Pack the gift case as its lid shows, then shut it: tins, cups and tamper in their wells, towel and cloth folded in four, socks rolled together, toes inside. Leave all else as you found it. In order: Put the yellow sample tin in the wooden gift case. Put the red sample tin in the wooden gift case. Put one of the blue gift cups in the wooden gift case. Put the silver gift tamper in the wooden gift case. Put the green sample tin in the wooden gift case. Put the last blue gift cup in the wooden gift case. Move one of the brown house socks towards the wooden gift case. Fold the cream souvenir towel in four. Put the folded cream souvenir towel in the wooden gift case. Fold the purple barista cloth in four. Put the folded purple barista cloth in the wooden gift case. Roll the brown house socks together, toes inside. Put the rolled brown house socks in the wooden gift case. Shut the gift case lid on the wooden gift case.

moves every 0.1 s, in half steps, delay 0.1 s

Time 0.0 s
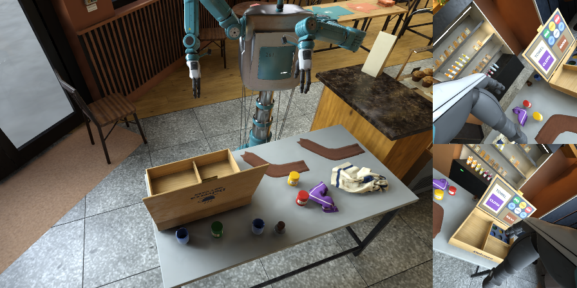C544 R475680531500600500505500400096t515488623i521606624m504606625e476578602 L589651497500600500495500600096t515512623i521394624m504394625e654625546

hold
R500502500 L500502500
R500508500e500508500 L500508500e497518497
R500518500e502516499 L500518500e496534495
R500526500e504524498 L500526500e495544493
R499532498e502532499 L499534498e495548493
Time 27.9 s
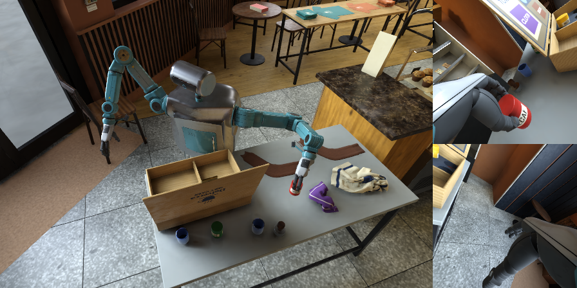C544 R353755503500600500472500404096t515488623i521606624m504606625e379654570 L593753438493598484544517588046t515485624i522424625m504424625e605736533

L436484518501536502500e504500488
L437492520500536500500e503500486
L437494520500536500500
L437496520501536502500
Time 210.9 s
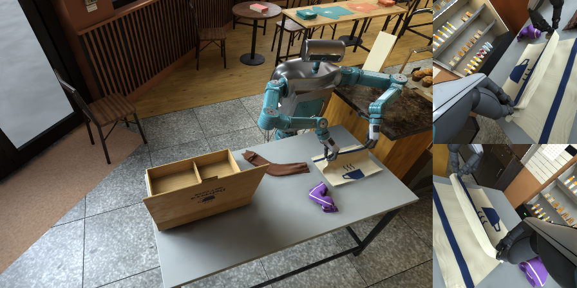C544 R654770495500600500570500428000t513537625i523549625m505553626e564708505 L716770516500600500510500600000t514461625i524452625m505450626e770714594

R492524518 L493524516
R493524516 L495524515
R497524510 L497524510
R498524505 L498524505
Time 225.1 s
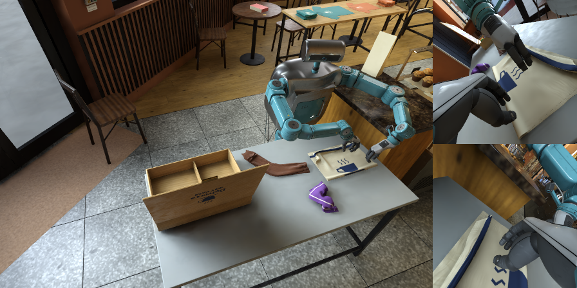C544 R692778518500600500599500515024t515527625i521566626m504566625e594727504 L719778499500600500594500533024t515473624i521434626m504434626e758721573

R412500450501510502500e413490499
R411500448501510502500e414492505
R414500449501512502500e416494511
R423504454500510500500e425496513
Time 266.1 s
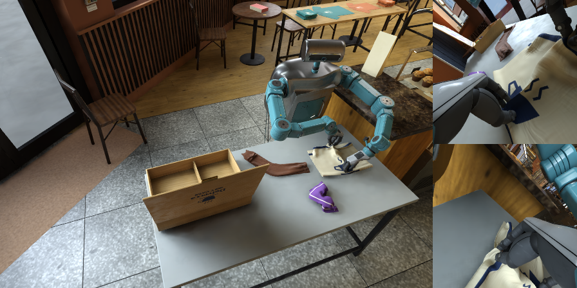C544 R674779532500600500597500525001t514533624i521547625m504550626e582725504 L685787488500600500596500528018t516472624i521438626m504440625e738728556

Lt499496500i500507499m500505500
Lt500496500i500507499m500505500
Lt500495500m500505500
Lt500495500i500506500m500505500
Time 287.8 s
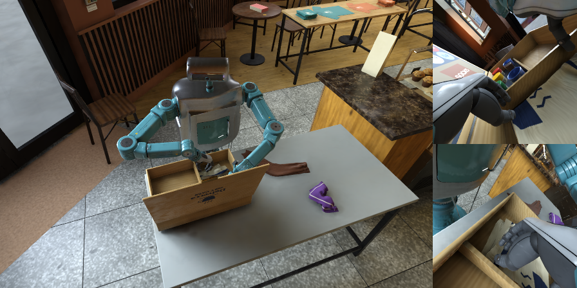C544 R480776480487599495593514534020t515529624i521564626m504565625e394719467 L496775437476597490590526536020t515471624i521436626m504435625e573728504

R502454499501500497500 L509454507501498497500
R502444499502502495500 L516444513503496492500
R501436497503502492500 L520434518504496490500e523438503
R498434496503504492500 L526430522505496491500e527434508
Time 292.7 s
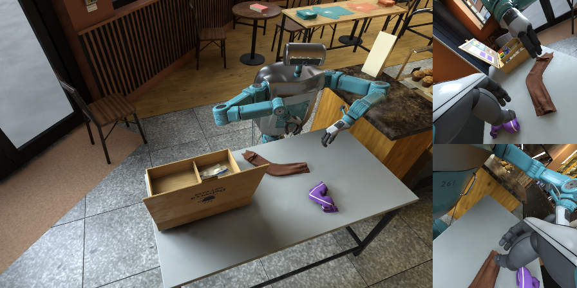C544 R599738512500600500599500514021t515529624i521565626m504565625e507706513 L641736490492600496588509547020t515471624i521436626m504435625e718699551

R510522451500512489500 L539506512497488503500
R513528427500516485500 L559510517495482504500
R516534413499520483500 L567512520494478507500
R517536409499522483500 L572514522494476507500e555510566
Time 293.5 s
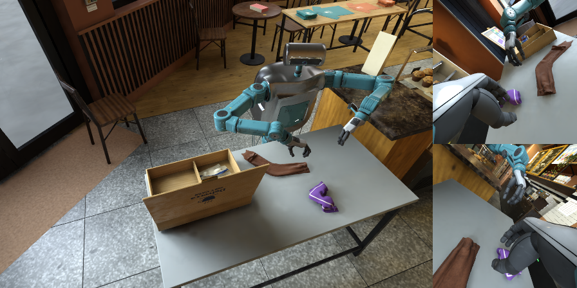C544 R606751480521598498597478489040t515519624i521574626m504575625e507715512 L666740497487598486569519570030t515475624i521431626m504431625e736702572

R521546431497516486500 L560518514493478505500
R522546439497514488500e522520485 L556520509493478505500
R524548443495514489500 L555522508493478505500
R524548443495514489500 L554522510493480503500
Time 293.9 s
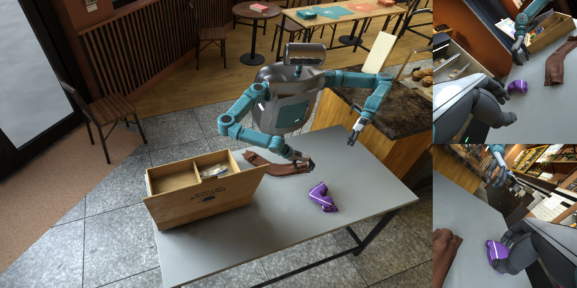C544 R610759467529595494593470480040t515519624i521574626m504575625e512720509 L678743499486597480557525578030t515475624i521431626m504431625e742706585

R523550445495514489500 L554522510493480503500
R523548445496514491500 L553522508493478505500
R522546448496512491500 L551520507495480504500
R520544455496510491500 L544518506494482502500
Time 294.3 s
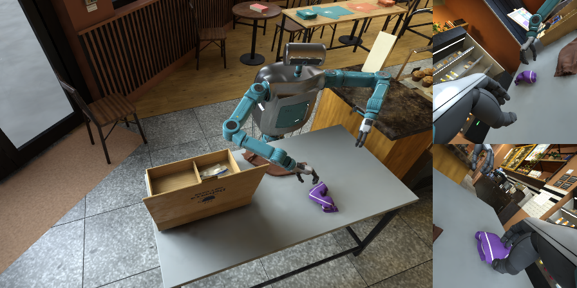C544 R616771453536592488587462470040t515519624i521574626m504575625e518727506 L691748501487595471541532585030t515475624i521431626m504431625e745710596

R515540468498508494500 L532516504496488502500
R511534480498504496500 L520512502498492501500
R510528492 L513510501498494501500
R507526495 L510508498
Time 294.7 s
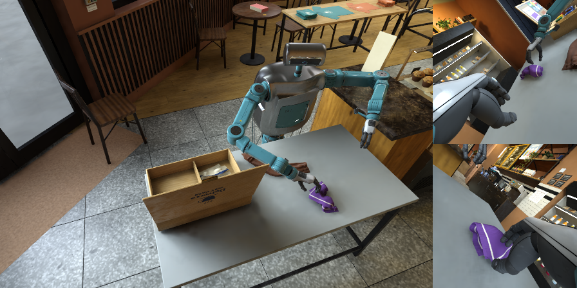C544 R619778447539591485585458467040t515519624i521574626m504575625e524734504 L697751502488594468534534588030t515475624i521431626m504431625e746712601

R506524498 L508506499500498500500
R506524498 L508506499
R506516498e507502497 L506504500500498500500
R504510498 L502502499500498500500
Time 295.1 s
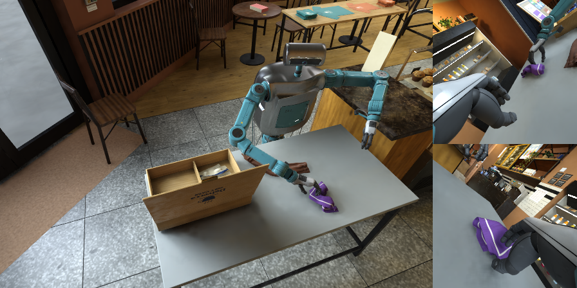C544 R621784446540591485584457467040t515519624i521574626m504575625e526738504 L699753501488594468532534588030t515475624i521431626m504431625e746713602

L500502500
R500504500
hold
Rt500499501
Rt500502501i500497500m500497500
Rt500504500i500494500m500495500
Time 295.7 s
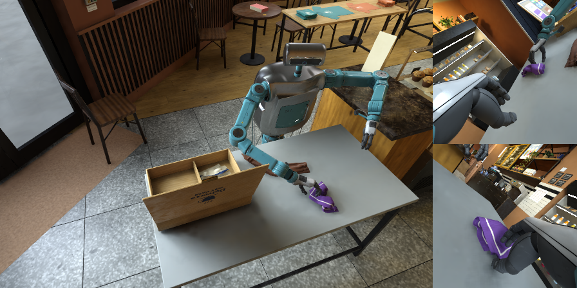C544 R621785446540591485584458467039t515520624i521574626m504575625e527737504 L699753501489594468531534588030t515475624i521431626m504431625e746713602

Rt500505500m500495500
Rt500505500i500494500m500495500
Ri500494500m500495500
Rt500504500i500494500m500495500
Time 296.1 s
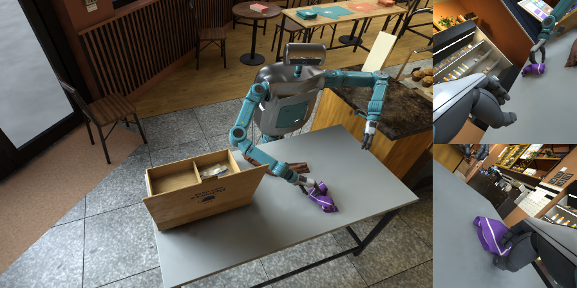C544 R621785446540591485584458467027t515526624i521567626m504568625e527737504 L699753501489594468531534588030t515475624i521431626m504431625e746713602

Rt500504500i500494500m500495500
Rt500504500i500494500m500495500
Rt500504500i500494500m500495500
Rt499504500i500494500m500495500
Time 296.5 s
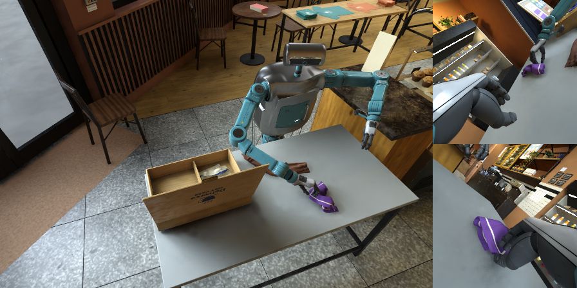C544 R621785446540591485584458467016t516530624i521560626m504562625e527737504 L699753501489594468531534588030t515475624i521431626m504431625e746713602

Rt499505500i500494500m500495500
Rt500505500i500493500m500495500
Rt500505500i500493499m500495500
Rt500505500i500493498m500495500
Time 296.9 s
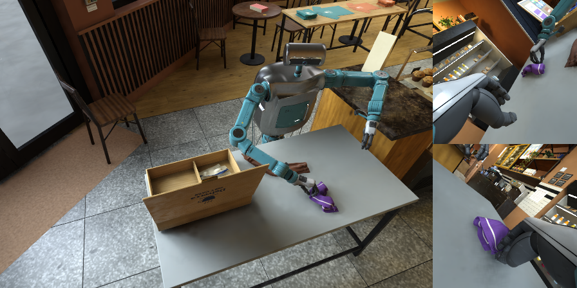C544 R621785446540591485584457467003t515536625i522552626m504556625e527737504 L699753501489594468531534588030t515475624i521431626m504431625e746713602

Rt500505500m500495500
Rt500506500m500495500
Rt500507500m500495500
Rt500507499
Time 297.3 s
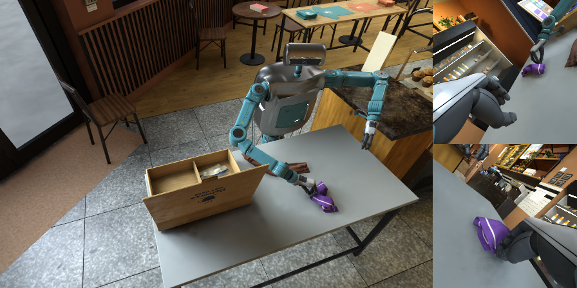C544 R621785446540591485584457467000t515539625i522549625m504551626e527737504 L699753501489594468531534588030t515475624i521431626m504431625e746713602

Rt501507499i499500500m500499499
Rt502511496i498494498m500496498
Rt502518493i498489496m500494497
Rt503521490i498485494m501492496
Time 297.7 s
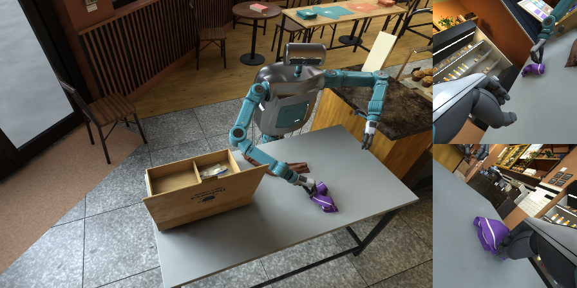C544 R621785446540591485584457467000t514543625i521551626m504549626e527737504 L699753501489594468531534588030t515475624i521431626m504431625e746713602

Rt503521491m501493496
hold
hold
hold
hold
hold
hold
hold
R498500501
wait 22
R502496499501500502500
R504492500
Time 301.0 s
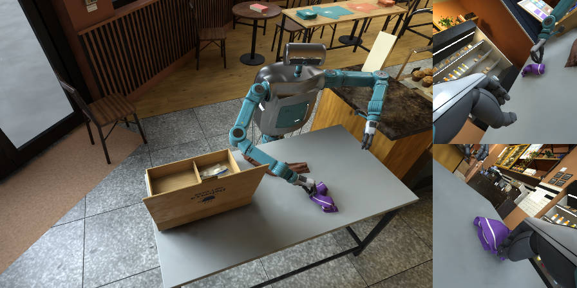C544 R621785446540591485584457467000t513543625i520549625m505548625e527737504 L699753501489594468531534588030t515475624i521431626m504431625e746713602

R508484503502498504500
R511478506502494506500
R519470509501492508500
R528468515502490510500
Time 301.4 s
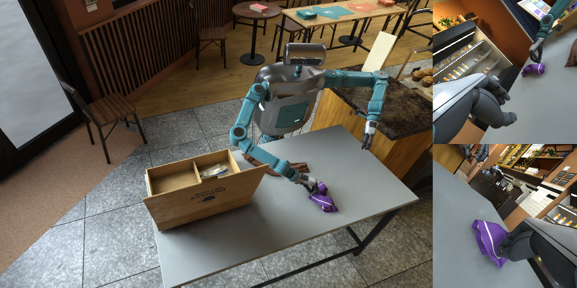C544 R623782447537592486586460468000t513543625i520549625m505548625e528735503 L699753501489594468531534588030t515475624i521431626m504431625e746713602

R537464522503488512500
R543464526503486512500t502501500i501501500m499503500
R546462529503484512500
R546462529503482514500t502502499i501499499
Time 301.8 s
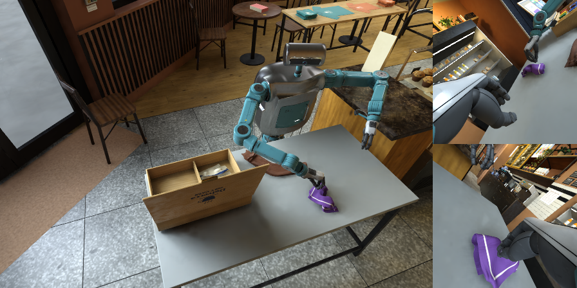C544 R630775451531595491591468476000t514542625i520550626m505548625e533729499 L699753501489594468531534588030t515475624i521431626m504431625e746713602

R544464529505484513500t501506498i500496498m500499499
R541468526504486509500t501504499i500497499e542470487
R531476518501488508500e533476491
R520484511
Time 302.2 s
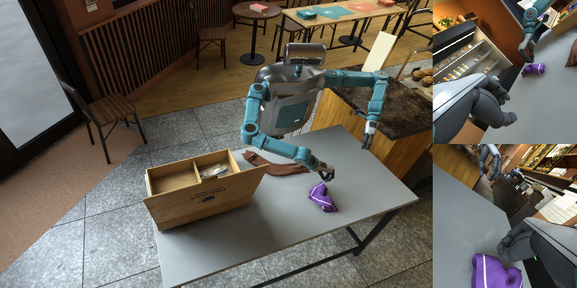C544 R638768457524597496596476485000t514543624i521551625m504550625e542723496 L699753501489594468531534589030t515475624i521431626m504431625e746713602

R509494505501498502500t501503499i500497499
Rm500499500
hold
R500500500
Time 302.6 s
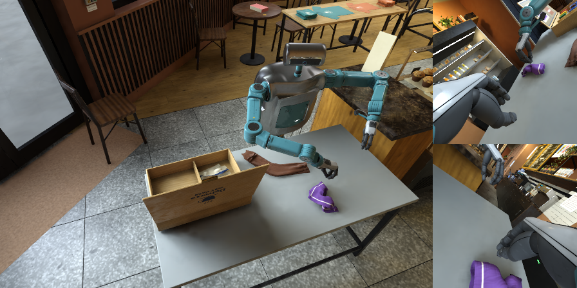C544 R641765459521598498597479489000t514543625i522552626m504550625e545721495 L699753501489594468531534588030t515475624i521431626m504431625e746713602

Ri500498499
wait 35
Rt500502498
hold
Rt500503498
Rt501503499m500500499
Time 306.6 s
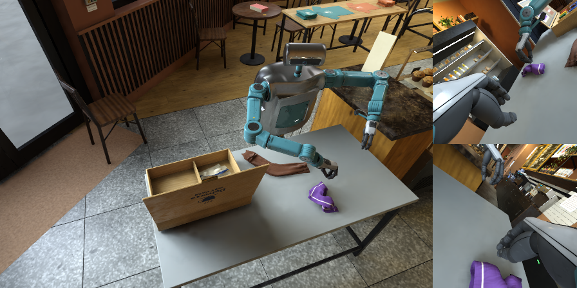C544 R641765459521598498597479489000t514542624i522552625m504550625e545721495 L699753501489594468531534588030t515475624i521431626m504431625e746713602

R495504498501506502500t500495501i500506501m500507501
R489506494502514504500t500483501i501517502m500513501
R482508488502524504500t500478500i501521500m500522500
R478512488502530504500i499516499
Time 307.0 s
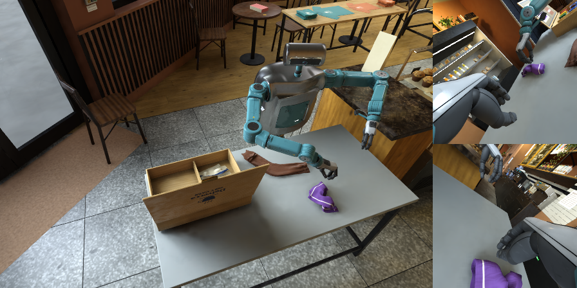C544 R641766459520598497597480486000t514540624i522554626m504553625e544721495 L699753501488594468531534588030t515475624i521431626m504431625e746713602

R475512487502534506500
R476514484502534506500t501496500
R476514484502534506500e490482502
R474514485504534505500t501500501e492484501
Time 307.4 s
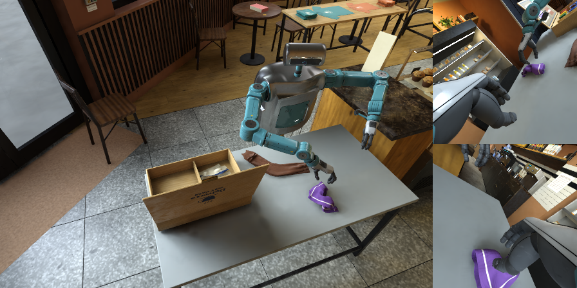C544 R635768455515599494591484461038t514520624i521574625m504573625e540718495 L699753501488594467531534588030t515475624i521431626m504431625e746713602

R477512486504534505500
R477514486502536506500
R476514484502536506500
R476516484502534506500
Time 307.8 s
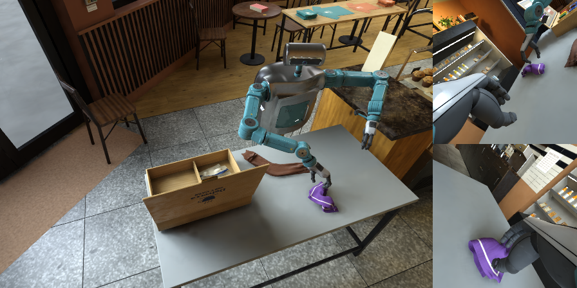C544 R630772452510599494578488439038t515520625i521574625m504573625e539716496 L699753501488594468531534589030t515475624i521431626m504431625e746713602

R479522485504534505500
R482526488504534505500
R482530488503534503500
R485530489503534503500
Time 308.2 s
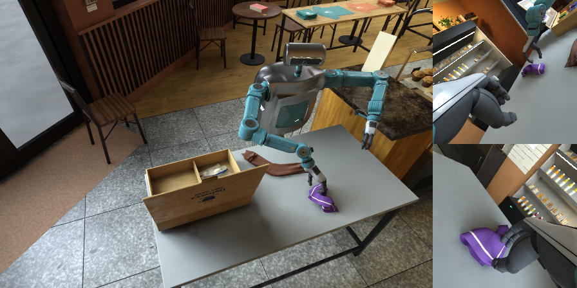C544 R625775449505600494563492423038t515520625i521574625m504573625e539717496 L699753501489594468531534588030t515475624i521431626m504431625e746713602

R487530488505530502500
R490528491503522503500e514506498
R494524496501512502500
R497520499500506500500
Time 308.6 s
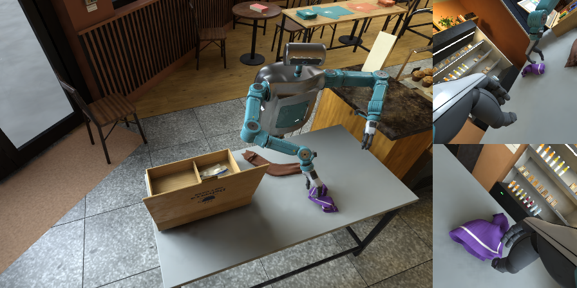C544 R621782447502600497542496409038t515520625i521574625m504573625e542720495 L699753501489594468531534588030t515475624i521431626m504431625e746713602

R498522501
R500518500
R500512500
R500508500
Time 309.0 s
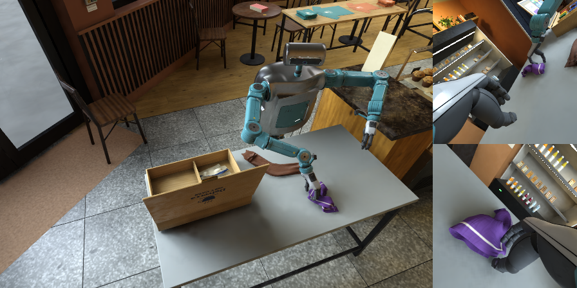C544 R621787447502600497540496408038t515520625i521574625m504573625e543722495 L699753501489594468531534589030t515475624i521431626m504431625e746713602

R500506500
hold
Ri500499500
hold
Rt500505499i500496500m500497500
Rt500506500i500495500m500495500
Ri500495500
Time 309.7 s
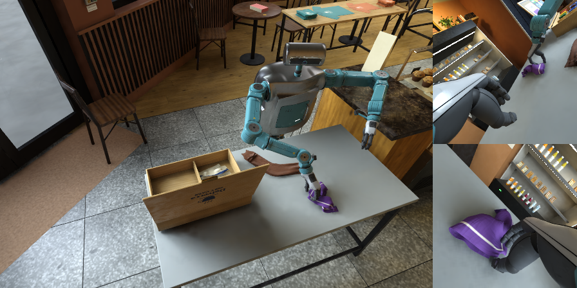C544 R621787446502600497540496408037t515520625i521572625m504573625e543723495 L699753501489594468531534588030t515475624i521431626m504431625e746713602

Rt500504500i500495500m500495500
Rt500505500i500495500m500495500
Rt500505500i500495500m500495500
Rt500505500i500494500m500495500
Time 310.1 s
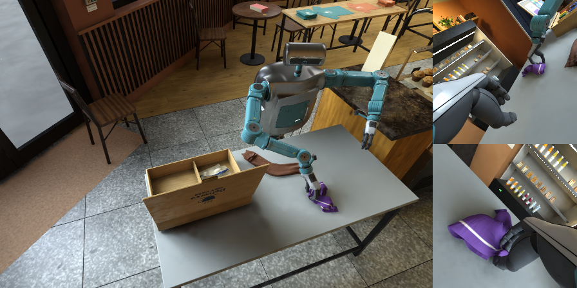C544 R621787446502600496540496408026t515526625i521567626m504566625e543723495 L699753501489594468531534588030t515475624i521431626m504431625e746713602

Rt500505500i500494500m500495500
Rt500505500i500494500m500495500
Rt500505500i500494500m500495500
Rt500506499i500493499m500495500
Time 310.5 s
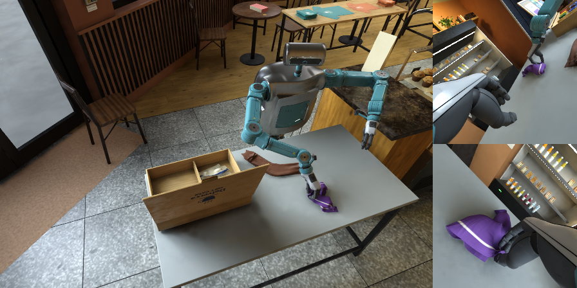C544 R621787446502600496540496408015t515531625i521562626m504561625e543723495 L699753501489594468531534588030t515475624i521431626m504431625e746713602

Rt500506499i500493499m500495500
Rt500505500i500493500m500495500
Ri500495500m500495500
Rt500504500i500493499m500495500
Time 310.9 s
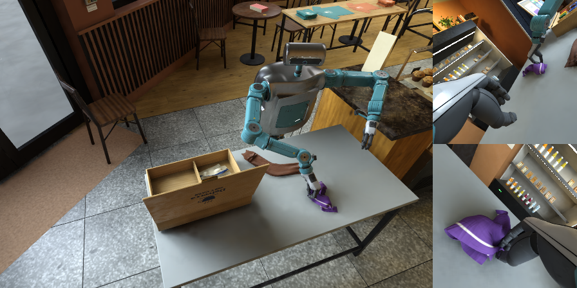C544 R621787446502600496540496408002t515538624i521555626m504554625e543723495 L699753501489594468531534588030t515475624i521431626m504431625e746713602

Rt500507500i500493498m500494500
Rt500505499i499495499m501498499
Rt501514495i499490496m501495497
Rt502522492i498485494m501492496
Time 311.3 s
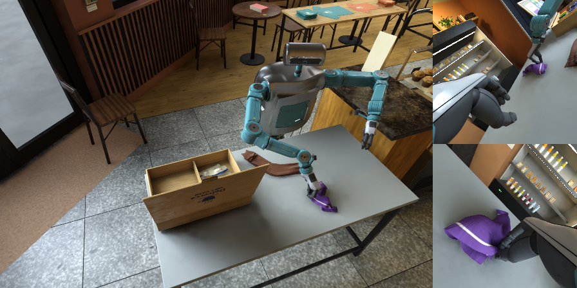C544 R621787446502600496540496408000t515537626i522553626m504551627e543723495 L699753501489594467531534588030t515475624i521431626m504431625e746713602

Rt502526490i498483493m501490495
hold
hold
Rm500492496
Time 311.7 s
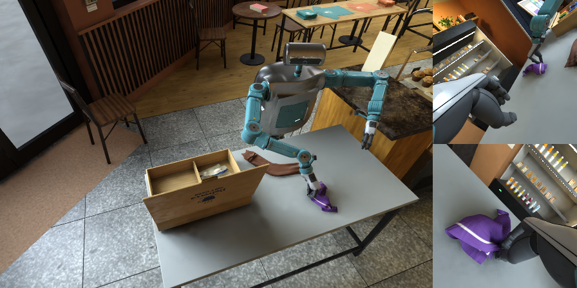C544 R621787446502600496540496408000t515536626i520550626m505550626e543723495 L699753501489594467531534588030t515475624i521431626m504431625e746713602

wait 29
R498504501
R501498502
R503490501
R505480502500498500500
